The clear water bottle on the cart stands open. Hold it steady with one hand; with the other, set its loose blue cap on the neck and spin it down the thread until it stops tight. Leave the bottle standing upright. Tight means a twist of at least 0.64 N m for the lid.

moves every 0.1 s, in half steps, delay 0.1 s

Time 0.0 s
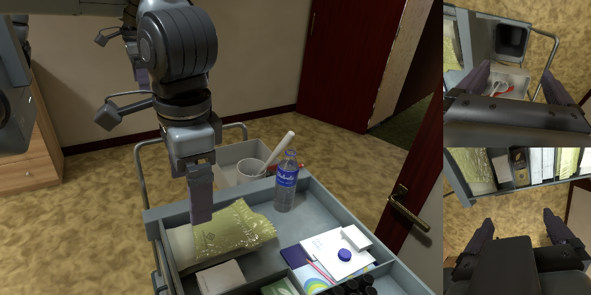C534 R484580333500600500538500407094e411506314 L437587456500600500463500593094e367491489

hold
B500496506
B501486520
B503475537
B505466551
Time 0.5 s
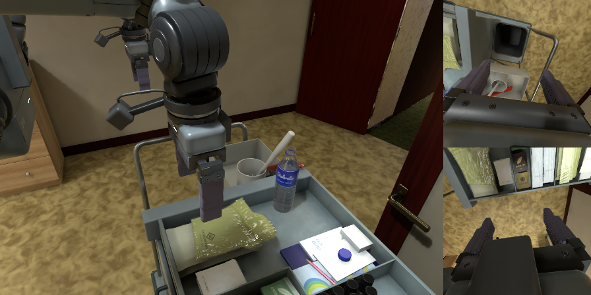C534 R489580335500600500541500409094e415506314 L437587456500600500459500591094e366491487

B506461557
B505463554
B504470544
B503481528
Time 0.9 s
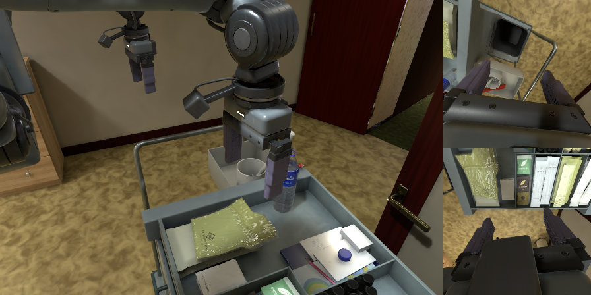C534 R510580345500600500556500417094e439506312 L439587456500600500444501583094e363491476

hold
hold
hold
hold
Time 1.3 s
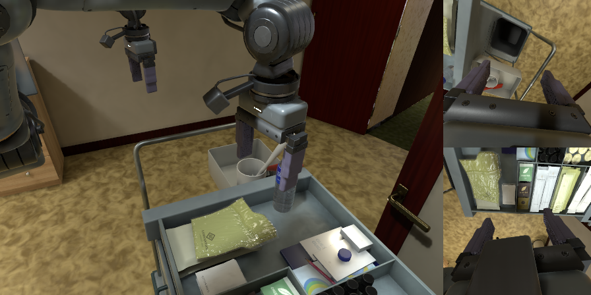C534 R513580348500600500558500419094e447506313 L439587457500600500442500581094e362491472

hold
hold
R513512500505500498500e499502496 L511510504497492497500e511510523
R529526502510500491493e499510485 L527520508491482495500e523524549
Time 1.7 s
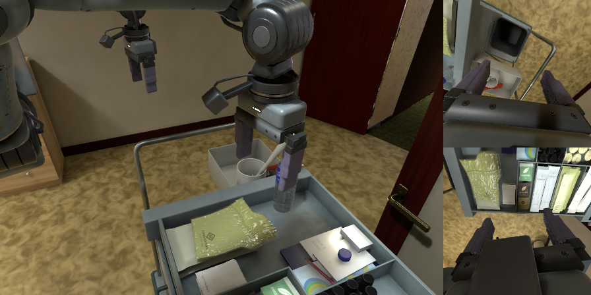C534 R514580348500600501558500419094e447506313 L439588457501600500441501581094e362491472

R552546504517498483500e509538458 L550538516483468489500e535538568
R573564505524496475488 L570552523476458483500e540550578
R582570509525498467500 L580560527473456482500
R584570509520498463487 L581560528473460480500
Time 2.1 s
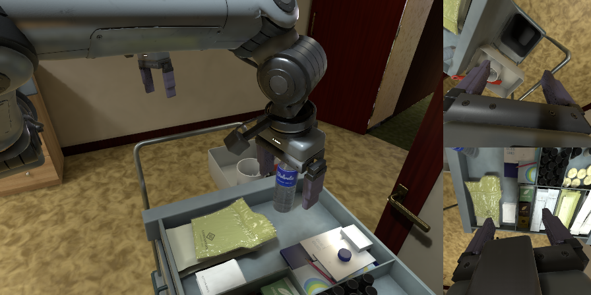C534 R524590349512599513560503420090e449514305 L449595460509599489426514565094e369498486

R579568512515498459500 L581560528474466478500
R576568513512500455494 L585560529473470475500
R574564514507502451500 L585560529472476471500
R569560515501504451495e513562477 L583556528473476469500e516598574
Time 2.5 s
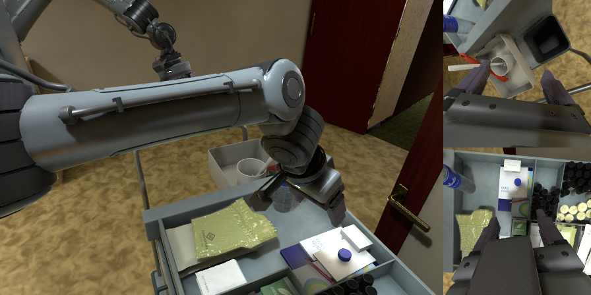C534 R544607352544586525560493420071e453532293 L470610467533590472416541535094e377514502

R564558517497504450500e519558490 L577550528467460475500e510604572
R560554516493506450495 L570544525455442484500
R555550518490510452500 L561536520449432488500
R551546519487514455495 L554530520447430489500
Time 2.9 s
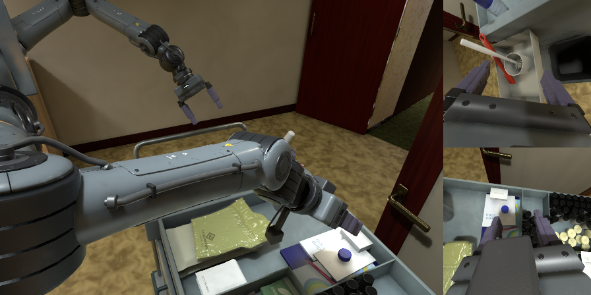C534 R558619356573565520550470419061e457546290 L486621473557574465419558491094e380535516

R541542515485516460500 L544522518450436486500
R535536510484518467500e500674506 L534516517455442484500
R531534509482522472496 L529510513456442480500
R529532515482524479500 L527506514454442475500
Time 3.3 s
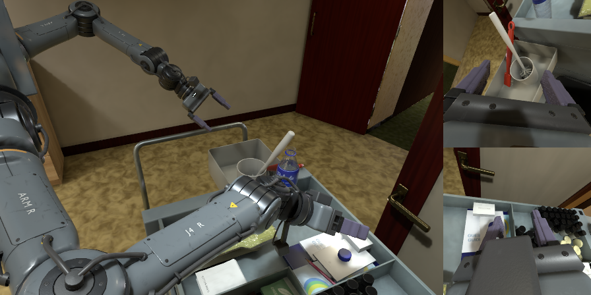C534 R566627359588546507532452418056e460579290 L494626476577558472439553441094e378553524

R526538516483532489500 L520502514451442471500e494580511
R524540515483544505500 L515500512447444470500e497584501
R519534518492550523500 L511498510448448473500e499580496
R512524515503550539500e527588631 L509498512454454481500e509564488
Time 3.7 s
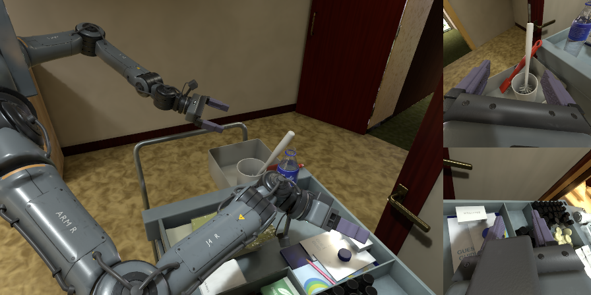C534 R572636362587541474505439421052e465603304 L499627480595531496488527404094e377571526

R503524510513550552500 L507500509464462489500
R496528505526548563500 L504502506475472493500
R495522507535544566500 L505502504484482496500
R492524510544536565500
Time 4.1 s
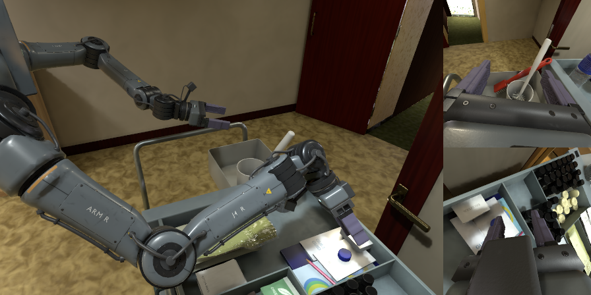C534 R573641364549576457498452412052e471618335 L500627482596525515515502401094e379582524

R491522514552528557500
R492522516552520544500 L501498498500500500500
R496518518548512532500 L501500498
R497512514536506519500
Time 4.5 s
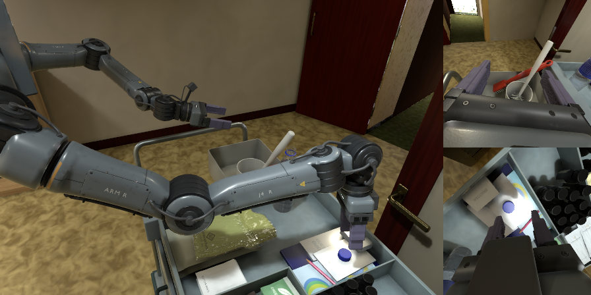C534 R572646367507599486493486401052e479609358 L501627482596525516517500401094e379584523

R499506508521502508500
R499504502509502503500
R500502500
R503498499
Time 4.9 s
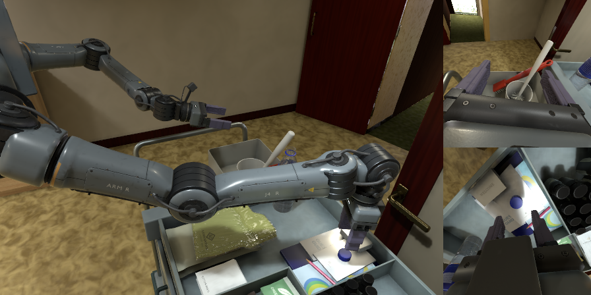C534 R571648369499600501492500400052e482603360 L500627482596525516517500401094e379584523

hold
R501502498
R503512499
R504526499
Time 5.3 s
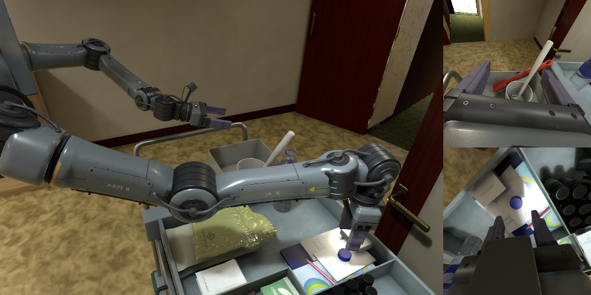C534 R572648369500600500491500400052e482603360 L501627482596525516517500401094e379584523

R508546501
R508558501
R504554501
R500542500
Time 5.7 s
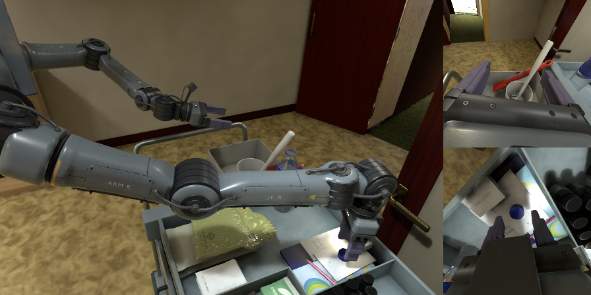C534 R573659369499600500491500400052e483601360 L501627482596525516517500401094e379584523

R500528500
R500514500501500498460
R502504501501500498460
R500502500500500500460
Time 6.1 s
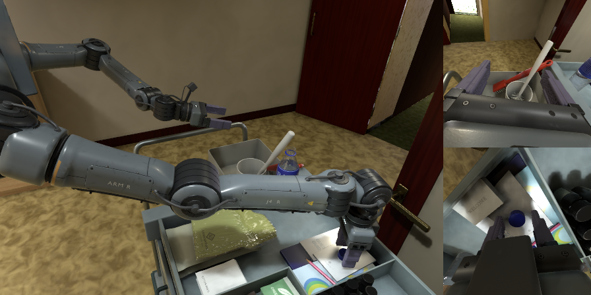C534 R573664369500600500491500400052e483601360 L501627482596525516517500401094e379584523

hold
hold
R500500500500500500460
R500500500500500500490
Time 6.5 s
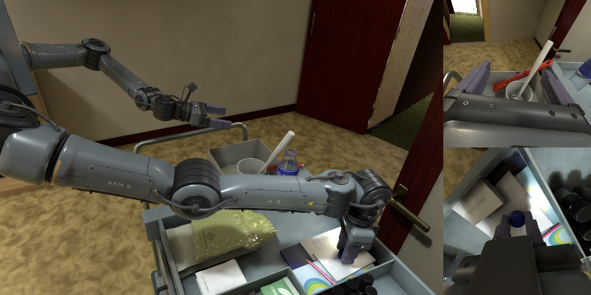C534 R573664369500600500491500400030e483601360 L501627482596525516517500401094e379584523

R500500500500500500490
R500496500500500500490
R500484500
R501472504500500494500
R503462510502500482500
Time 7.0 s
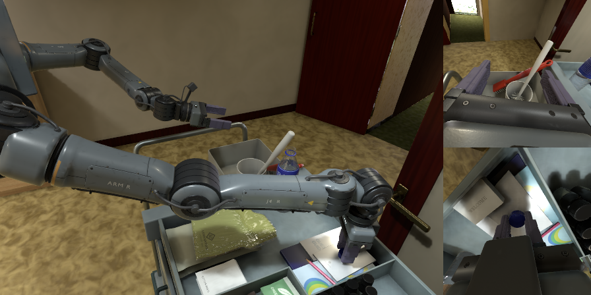C534 R573662369500600500491500400029e483601360 L501627482596525516517500401094e379584523

R502456511503500474500
R502452513503500469500
R499456527504500465500
R492464546506500462500
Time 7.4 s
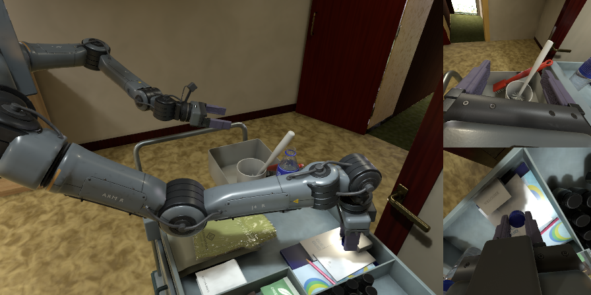C534 R574653371518598502492504400029e475616361 L501627482596525516516500401094e379584523

R487478548505500470500
R489492536
R496498518501500496500
hold
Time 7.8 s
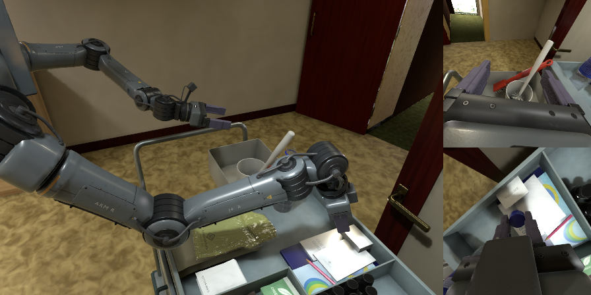C534 R571647380538592505493508401029e466626363 L500627482596525516517500401094e379584523

hold
hold
R502500501
R501500504 B500500499
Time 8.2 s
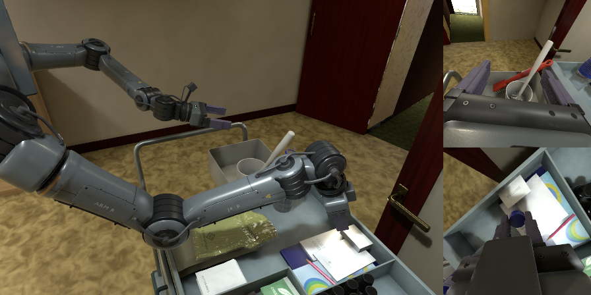C534 R571647381538592505493509401029e466627363 L501627482596525516517500401094e379584523

R501500509500498500500 B500500497
R503500516500496500500 B500500495
R502500524 B500500492
R502498530500496500500 B500500490
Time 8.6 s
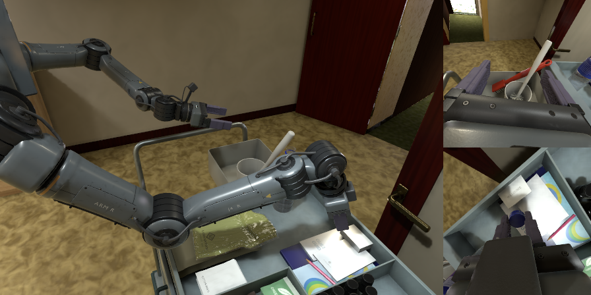C534 R571647381538592506494509401029e466626363 L501627481596525515516500401094e380584523

R503498537500494500500 B500500488
R503500544500494500500 B500500486
R503500550500494500500 B500500483
R504500555500492500500 B500500482
